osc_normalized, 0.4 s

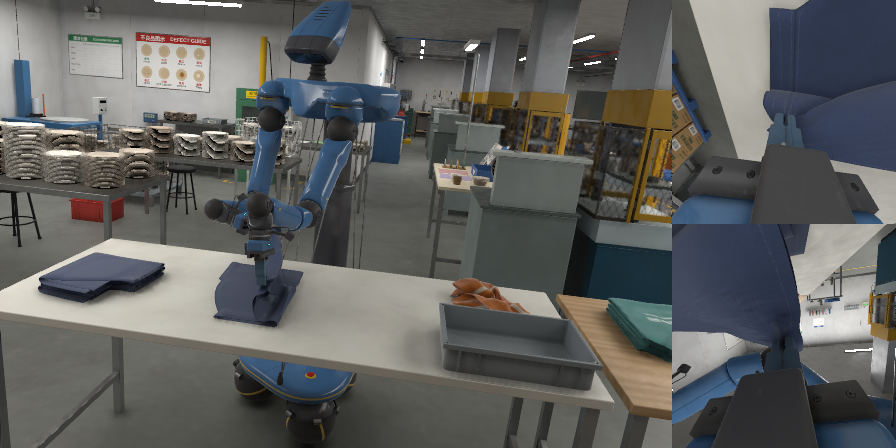R 353 152 160, -53 81 -25, -83 -56 -7, 6. L 603 451 117, 5 20 -98, -86 -49 -15, 4. Base. Camera 1501 1622 687, -69 -68 -25, -71 70 8

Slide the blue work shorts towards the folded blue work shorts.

[-0.132, 0.183, 0.203, 0.000, 0.000, 0.000, 0.85, -0.084, 0.123, 0.127, -0.295, -0.094, 0.153, 0.97, 0.000, 0.000, 0.000]
